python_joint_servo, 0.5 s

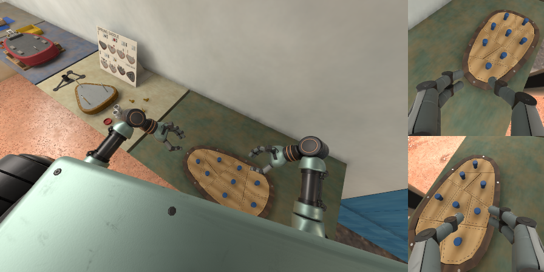R joints 2 7 106 48 -108 8, 404 -127 150, -9 61 -79, 99 12 -1, 44, tips 0 -31 146, 12 30 146, -12 30 146. L joints -11 35 114 69 -80 28, 400 221 161, 16 -61 -77, -97 -25 0, 43, tips 0 31 146, 12 -30 147, -12 -30 147. Torso joints 830. Base. Camera 117 20 776, 49 14 -86, 28 -96 0
right.servo_j([0.041, 0.126, 1.853, 0.837, -1.882, 0.144])
right.gripper.move(0.044)
right.move_thumb(0.000, -0.031, 0.146)
right.move_index(0.012, 0.030, 0.146)
right.move_middle(-0.012, 0.030, 0.146)
left.servo_j([-0.185, 0.615, 1.991, 1.212, -1.397, 0.495])
left.gripper.move(0.043)
left.move_thumb(0.000, 0.031, 0.146)
left.move_index(0.012, -0.030, 0.147)
left.move_middle(-0.012, -0.030, 0.147)
torso.move(0.830)
base.move(0.000, 0.000, 0.000)

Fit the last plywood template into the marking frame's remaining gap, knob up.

finish()
